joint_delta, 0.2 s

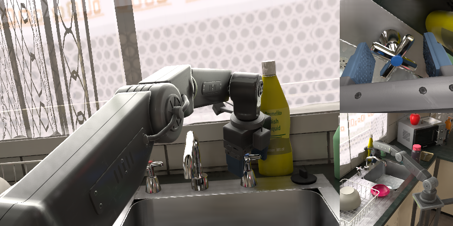R joints -27 67 30 9 66 -66, 616 288 960, 20 26 -94, 98 -2 20, 70. Camera 17 -252 1235, 59 79 -18, 78 -61 -12

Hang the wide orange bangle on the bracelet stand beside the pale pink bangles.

R500492508500500500500
